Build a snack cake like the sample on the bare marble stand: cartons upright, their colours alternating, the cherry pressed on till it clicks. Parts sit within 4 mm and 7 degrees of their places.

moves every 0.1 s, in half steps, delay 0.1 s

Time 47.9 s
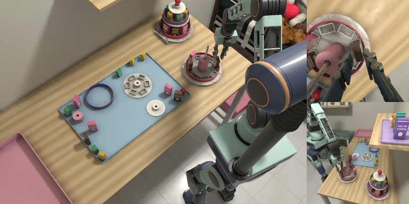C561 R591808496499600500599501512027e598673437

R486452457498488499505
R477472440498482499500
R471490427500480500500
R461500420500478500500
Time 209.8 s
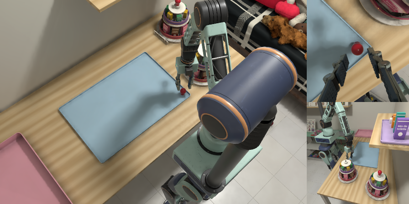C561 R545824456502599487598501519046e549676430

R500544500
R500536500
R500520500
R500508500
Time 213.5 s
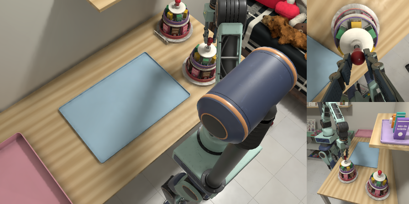C561 R574778496502599487599500512029e564670427

hold
R500508500501502503500
R498516499
R498520499502500501500
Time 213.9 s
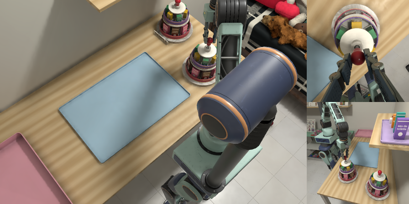C561 R574779496501599487599501511029e565670427

R498518499
R500518500
R499518502
R499516502
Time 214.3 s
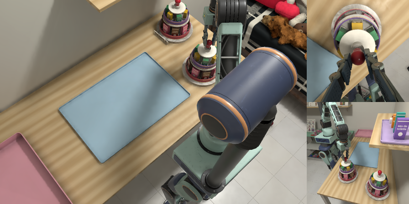C561 R573784496501599488599501511029e564671428

R500516500
R500520500
R500526500
R499530502
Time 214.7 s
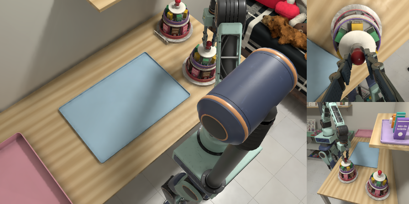C561 R573785495501599488599500511029e564672429

R499532502
R499534502
hold
hold
R499522502
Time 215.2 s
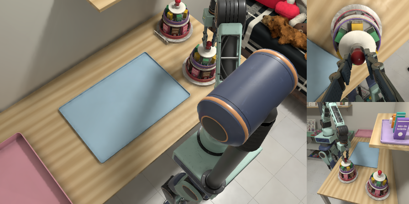C561 R573785496501599488599501511029e564672429

R499510502
R499502502
R499496502
hold
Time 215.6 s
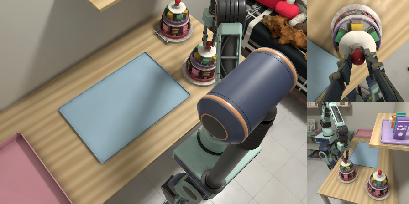C561 R573785496501599488599501511029e564672428

hold
R500500500
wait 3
R500500500500500500517
hold
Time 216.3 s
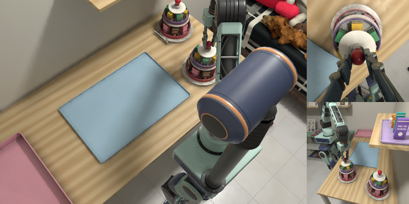C561 R573785496501599488599501511032e564671428

hold
hold
R500494500500500500529
R500482500
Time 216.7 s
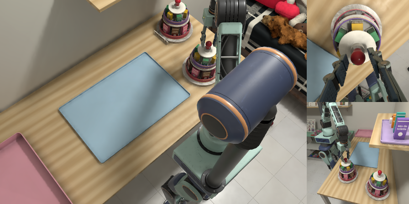C561 R573784496501599488599501511052e564671428

R500466500
R501450498
R499442490
R499438474
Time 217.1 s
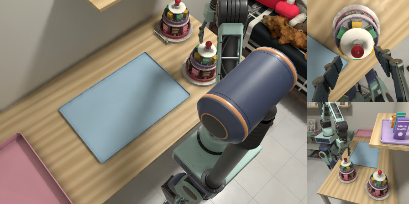C561 R573774495501599488599501511075e564667424

R501444459
R502454453
R501468459
R499482469
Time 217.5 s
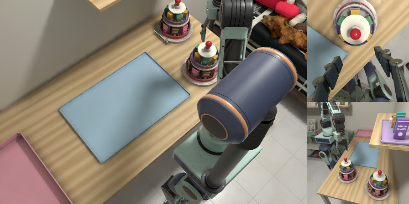C561 R573764486501599489599500511075e565659413

R499492481
hold
hold
hold
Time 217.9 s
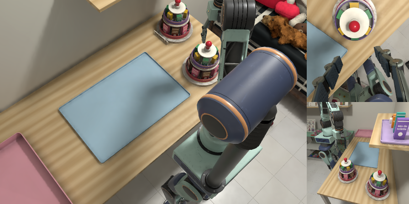C561 R573763483501599488599500511075e565658411

hold
hold
hold
hold
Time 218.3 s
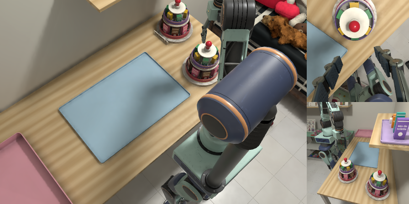C561 R573763483501599488599500511075e565658412

hold
hold
hold
hold
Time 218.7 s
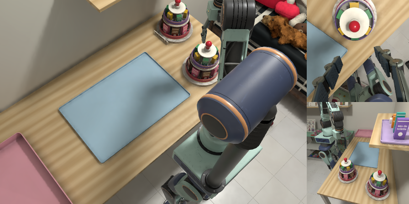C561 R573763483501599488599500511075e565658412

done
